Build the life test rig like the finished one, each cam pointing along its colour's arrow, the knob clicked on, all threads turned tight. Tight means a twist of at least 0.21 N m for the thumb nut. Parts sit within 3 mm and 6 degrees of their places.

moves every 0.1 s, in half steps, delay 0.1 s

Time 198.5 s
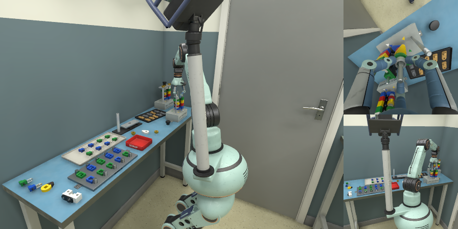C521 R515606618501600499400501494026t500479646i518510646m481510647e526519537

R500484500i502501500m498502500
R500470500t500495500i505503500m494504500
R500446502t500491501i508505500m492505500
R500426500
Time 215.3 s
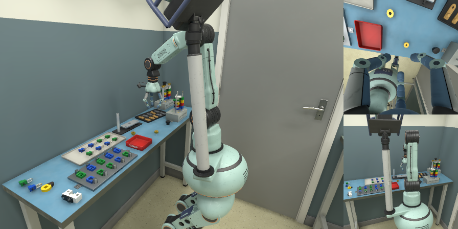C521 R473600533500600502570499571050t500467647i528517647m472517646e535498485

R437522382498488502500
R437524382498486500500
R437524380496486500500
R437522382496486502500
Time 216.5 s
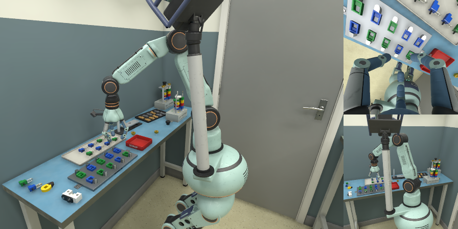C521 R434615457500600502545499589050t500467647i528517647m472517646e503508477

R437526382498486500500
R435526381498488500500
R435526379498488500500
R439526382498486502500
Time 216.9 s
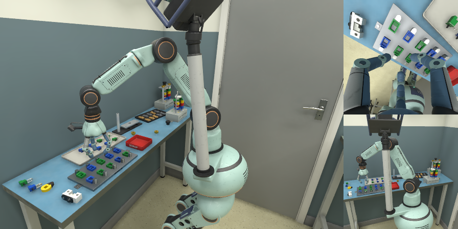C521 R421620431501600501536499593050t500467647i528517647m472517646e488520463

R439526382498486502500
R444528396498488500500
R454532415498490500500
R468536442498492502500
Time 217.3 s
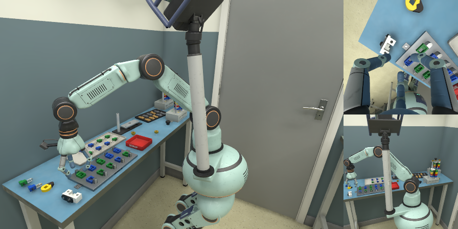C521 R409626407501600501527499596050t500467647i528517647m472517646e477536449

R484538473498494502500
R495534492
R498526500
R500516502
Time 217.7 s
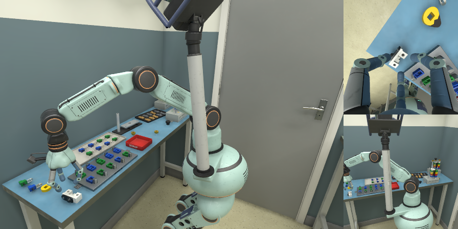C521 R406633402500600500523500597050t500467647i528517647m472517646e475541446

R500510502
hold
hold
hold
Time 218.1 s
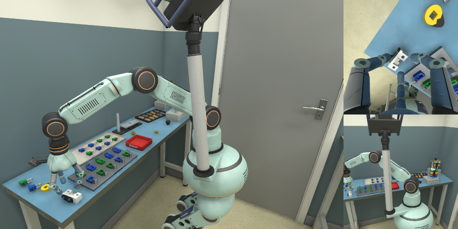C521 R406635402500600500524500597050t500467647i528517647m472517646e475541446

R498506500500498500500
R496512500500496500500
R492522501500494500500
R490530503500492500500
R492536503500494500500
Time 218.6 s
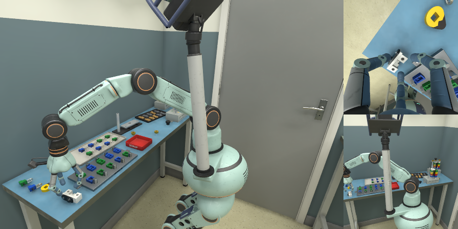C521 R405638402500600500520500598050t500467647i528517647m472517646e473544445

R494534500500496500500t500506500i495497500m504497500
R498524500t500512500i489494500m510494500
R500516500t500512500i489494500
Rt500512500i489493500m499501500
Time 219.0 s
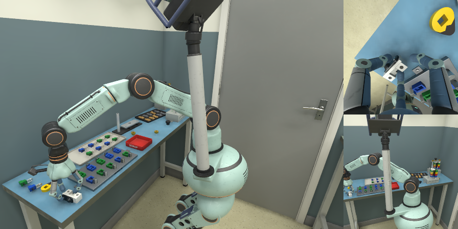C521 R404644402500600500518500598037t500474647i523513647m476514647e471547445

R500504500t500503498i497498498m503497498
Rt500508495i492495494m511492494
Rt500511493i487492490m521485489
Rt500513494i486492491m522486489
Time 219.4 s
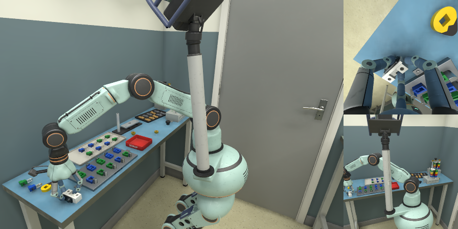C521 R404645402500600500518500598027t500478646i514508644m478515646e471547445

Rt500514494i489494494m520485490
R500496500t500511496i493498497m515488493
R500486500t500510496i494499498m512489494
R502474504m513488494
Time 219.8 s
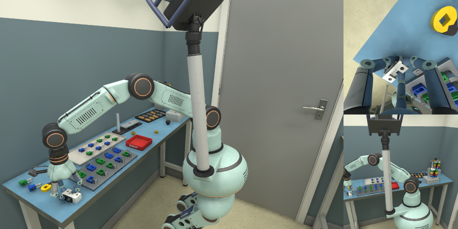C521 R404644402500600500518500598025t500478646i512506643m479515646e472547445

R509456519
R519440541
R533436572500502500500
R545440597i493498497m514486492
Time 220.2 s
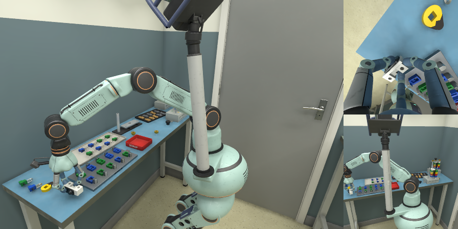C521 R407634408499600500518500598026t500478646i512507643m479514646e477535452

R552448610t500512495i491497496m516485491
R555456614502502498500t500514495i489497495m518484490
R557462616t500515494m519484489
R557466620502502498500
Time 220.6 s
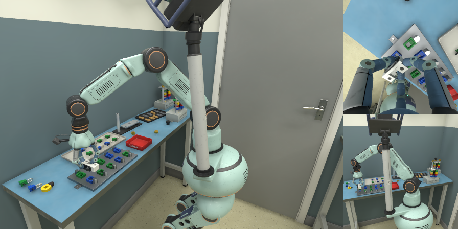C521 R418624432499600500519500598025t500478646i511507643m478514646e489518467

R557468620
R557470620
R557472622502502498500
R557474620
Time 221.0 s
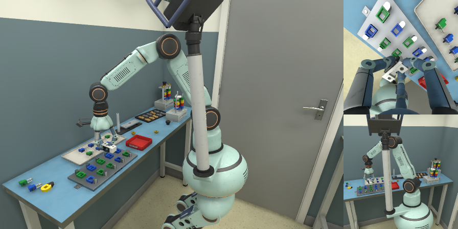C521 R431617457499600500520500598025t500478646i511507643m478514646e503508480

R557472620502502500500
R557472620502502500500
R557474622502502498500m518483489
R555474622
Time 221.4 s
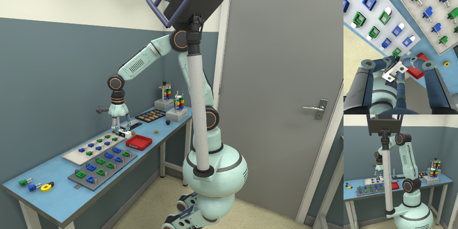C521 R443611483499600500522500598025t500478646i511507643m478514646e518502487

R555474622502502498500
R555474620
R557474622502502498500
R557474622
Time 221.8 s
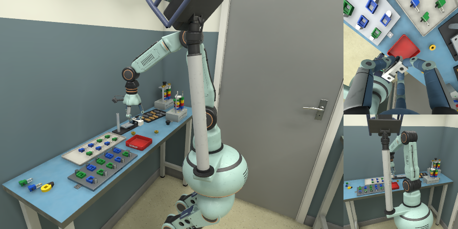C521 R455606509499600499523501597025t500478646i511507643m478513646e528500488

R557474620502502498500
R557472620
R557472624502502500500
R555474622502502500500
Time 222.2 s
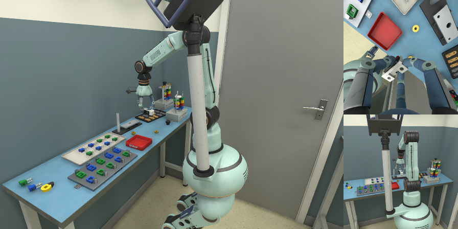C521 R467600534499600499524501597025t500478646i511507643m478513646e530499489

R557474622502502498500
R557474624
R555474622502502498500
R557474624t499514493i491498496m519483489
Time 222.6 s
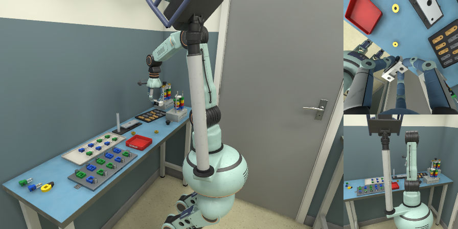C521 R480594560499600499525501597025t500478646i511507643m478513646e526501496

R557476622502502498500
R557476624
R559476624502502498500
R557476620
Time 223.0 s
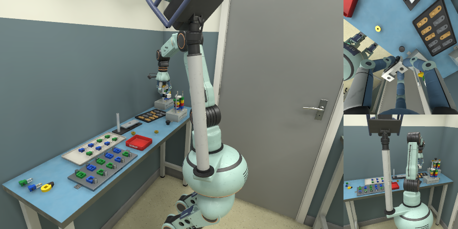C521 R492589586500600499526501596025t500478646i511508643m477512646e524506511

R559476624502502500500
R557478620
R555480618502502500500
R555482614
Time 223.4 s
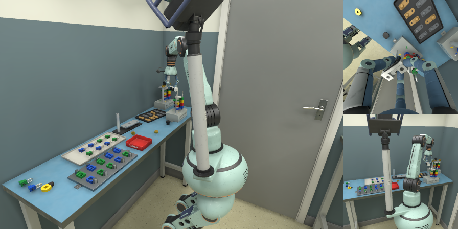C521 R504583612499600499528501596025t500478645i511508643m477512646e525516531

R548490601502502498500t499514494i492496496m520485489
R538498579
R522512549
R507524519
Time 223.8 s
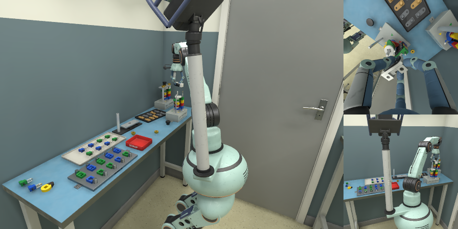C521 R514582632500600500529500596025t500478646i511508643m477512646e528529547

R502522504
R500518500
R500512500
R500508500t499509497i499500500m515489493
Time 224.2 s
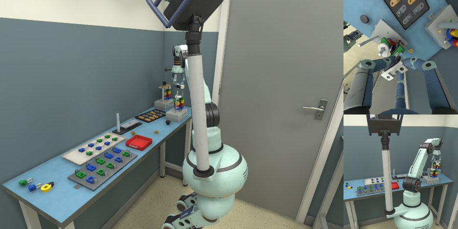C521 R514586633500600500529500596025t500478646i511508643m477512646e528529547

Rt499509497
Rt499509496m515489492
Rt499510496i497499499m516488492
hold
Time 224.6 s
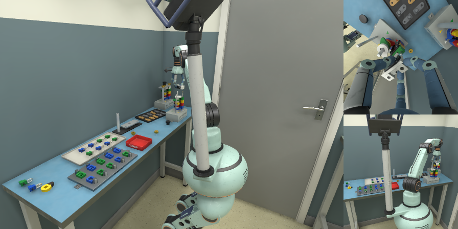C521 R514587633500600500529500596026t500478646i513508644m478513646e528529547

R500500500498498500500t499510496i495499498
R502506500492488497500t499511495m516487491
R504514500486478495500t499511495i494498497
R504520502486482497500t499511495
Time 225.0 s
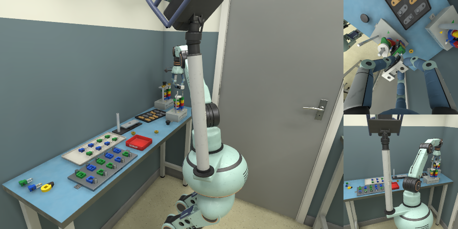C521 R514588633502600496523503597026t500478646i513508644m478513646e527533551

R502524502490494501500t499511495i494498497m517486491
R502524500t499511495
R500522500498500502500t499511495
R498522500500498500500t499511495
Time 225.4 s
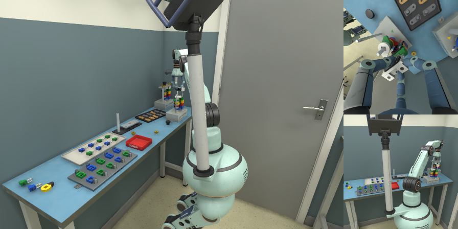C521 R515593633502600490518509598025t500478646i512508643m478513646e528536553

R498522500500496500500t499512495i492497497m517485490
R500524500502498500500t499514494i489496494m519484489
R500522500504500498500t499514494
R500512498t499514494
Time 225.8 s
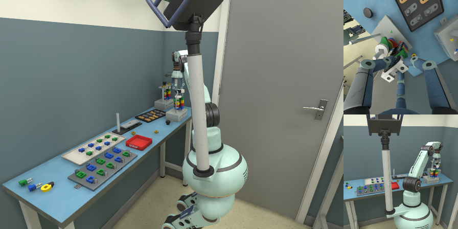C521 R515597633502600491516508598025t500478646i513508644m479513646e527535553

Rt499514494m519485489
hold
hold
R500496500
R500490502
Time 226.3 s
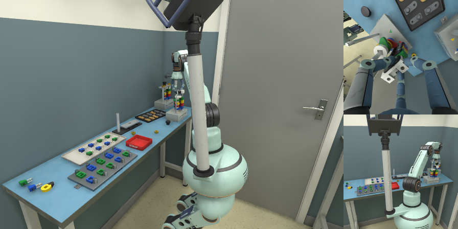C521 R514598633503600492516507598025t500478646i513508644m479513645e527535552

R500486502t499512495i493498496m516487491
R500484500t499509496i496500499m513489493
R500488500t499509496
R500492500t499509496
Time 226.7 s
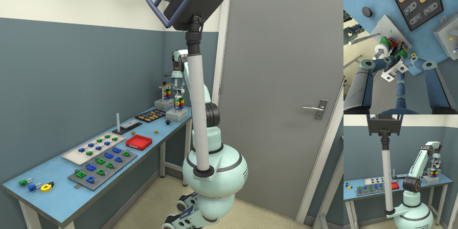C521 R514595633503600492516507598026t500478646i513508644m479513646e527535552

Rt499509496i495499498
hold
Rt499510496i494498497m514488492
hold
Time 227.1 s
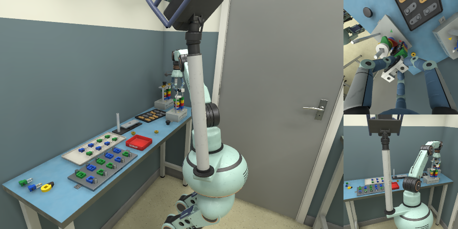C521 R514594633503600492516507598026t500478646i513508644m479513646e527535552

Rt499511496i493498497m515487492
Rt499511496
R502500500500500502500t499511496
R504498502503504510500t499511495
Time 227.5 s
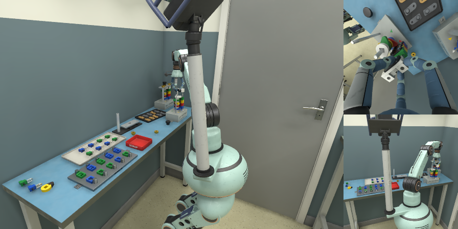C521 R515595633503600492516508598026t500478646i513508644m479513646e527535552

R506498502505506516500
R504502500
R500508500500498504500t499512495i492497496m516487491
R498512502t499512495i491497496m517486491
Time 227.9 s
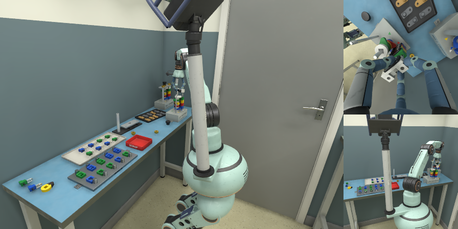C521 R515595633495600494518507598026t500478646i513508644m478513646e529532551

R500512500502500500500t499512495
R500512500t499514494i489495494m519486489
R500510498502500498500t499514494m520486489
R500510500502500498500t499514494
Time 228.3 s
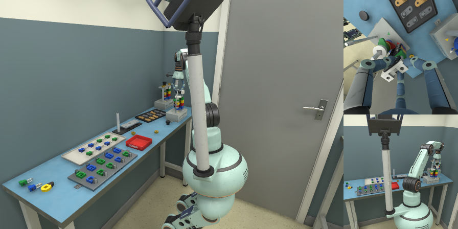C521 R515598633496600495518506598025t500478646i512508643m478513646e529532550

R500504500t499511495i493497497m517488491
Rt499509496i496499498m514489493
Rt499511496i494498497m516488492
Rt499509496i496499498m514489493
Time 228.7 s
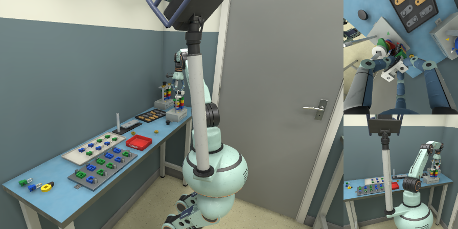C521 R515598633496600496518505598026t500478646i513508643m478513646e529531550

R500502500t499509496
R500506500502500500500t499509496
R500510500504502498500
R500512498504502498500t499510496i495498497m515489492
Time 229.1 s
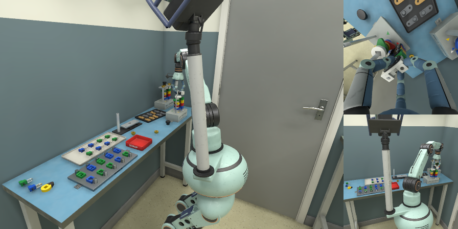C521 R515599633497600497519503598026t500477646i513508644m478513646e528531549

R502508498t499510496i494498497m516488491
R502504500502500500500
Rt499511496m515488492
hold
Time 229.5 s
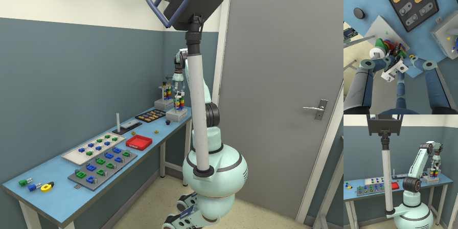C521 R515601633497600499519502598026t500477646i513508643m479513646e528530548

hold
Rt500505498i497499499m508494497
R500498500t500500499i499500500m501500500
Rt500498500i502501500m498501500
Rt500496500i504502500m497502500
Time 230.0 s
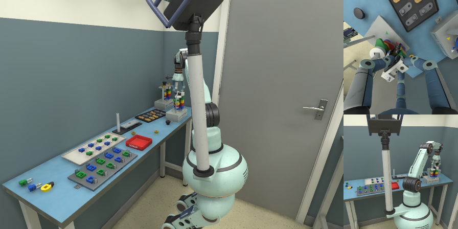C521 R515600633497600499519502598029t500476646i514508644m478514646e528530548

Rt500494500i509505501m495502500
Rt500494500i510506502m495502500
Rt500496500m498500500
Ri505503502
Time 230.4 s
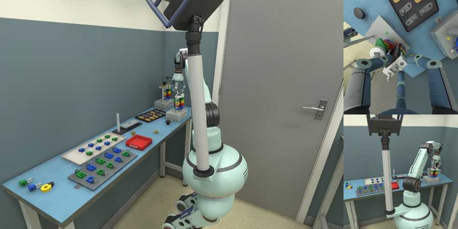C521 R515600633497600499519502598043t500470646i523513645m473516646e528530548

R500498500
Ri502501501
R500496500
R500496500
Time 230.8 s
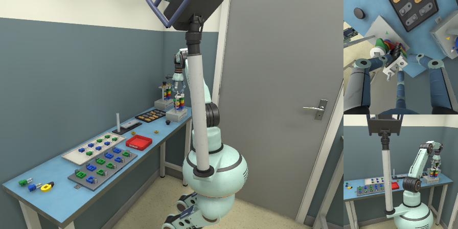C521 R515600633497600499519502598045t500469646i526515646m474515646e528530548

R500490500
R500480500
R500464500t500504500i497498500m503498500
R500446500
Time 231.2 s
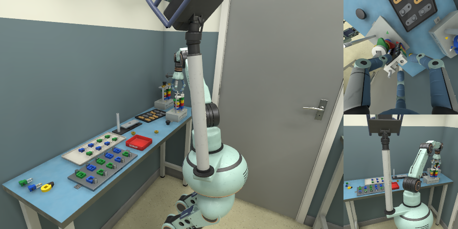C521 R515596633497600499519502598044t500470646i526515646m474515646e528529548

R485446485m503498500
R459464463500498500500i496498499m503498499
R433482439t500507498i490494496m509495497
R416494422500496498500t500503500i496498499m504498499
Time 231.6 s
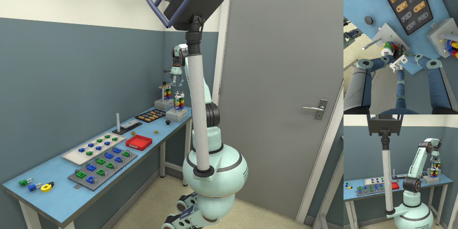C521 R507587625497600499518502598034t500474646i520512646m478512645e525523541

R407502415t500508497i490494496m510494496
R401508411500496500500t500497501i505503502m496502502
R405512413500496500500
R405512413500494500500t500495502
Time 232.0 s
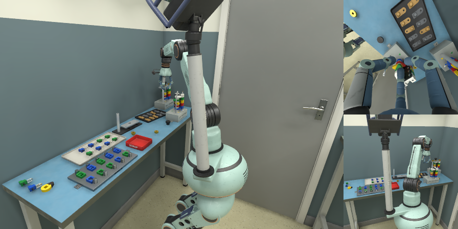C521 R487589607499600499515501599029t500476645i518511645m481511645e519515527

R403514411
R403514411500496500500i502501501
R405516413498496500500
R403516411498496502500
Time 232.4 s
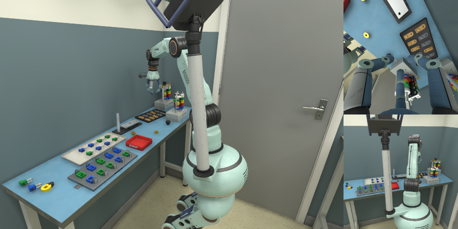C521 R466592587499600500512500599035t500474646i522513647m478512646e513512517

R405516413500496502500
R405518413500496500500
R405518413500494500500
R403520413
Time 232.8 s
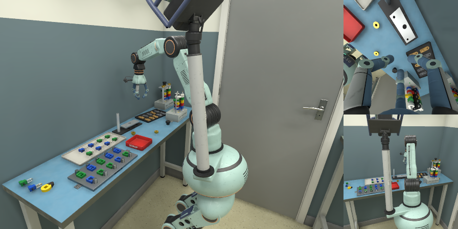C521 R445596568500600500508500600036t500474646i522513647m478513646e507512511

R407520415498496500500
R407522415498496500500
R416524422500496502500
R433522439500496502500
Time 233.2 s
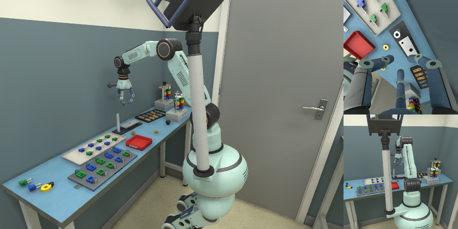C521 R426601550500600500506500600036t500474646i523513647m478513646e498516507

R455524459
R479530482
R496530496
R500524500
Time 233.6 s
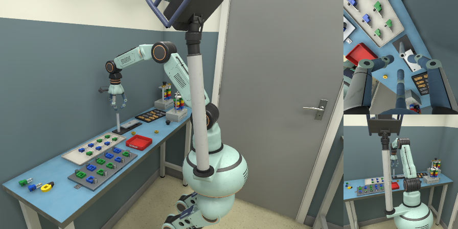C521 R419606544500600500505500600036t500474646i523513647m478513646e494519507

R500514500
R500508500
R500504500
hold
